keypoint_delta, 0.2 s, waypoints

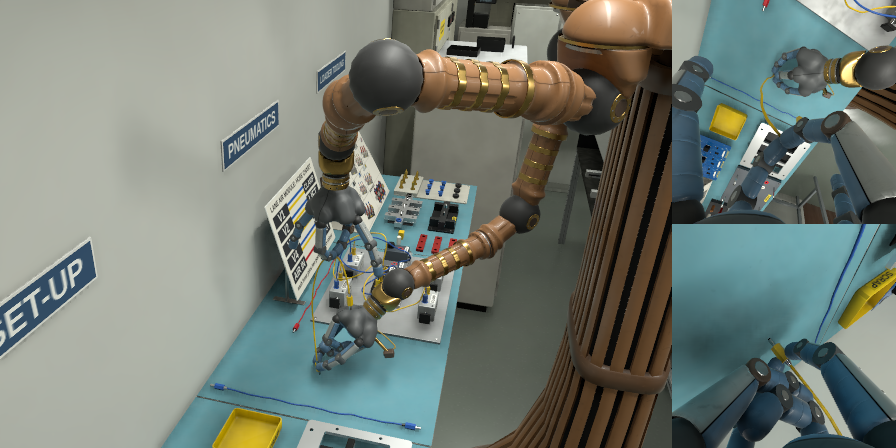R -15 1032 1289, -70 65 -31, -64 -75 -13, 0, tips 0 29 136, 15 0 180, 0 -24 90, -13 0 180. L 12 711 1268, 0 100 0, 53 -1 85, 0, tips 0 7 163, 115 0 177, 0 -8 162, -116 0 177. Base. Camera 1071, 1 44 90, 100 -2 0

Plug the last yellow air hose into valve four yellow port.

R500500500t500508482i482500489m500502512r517500489 L500500500t500480480i500500499m500529471r500500500 B500500500
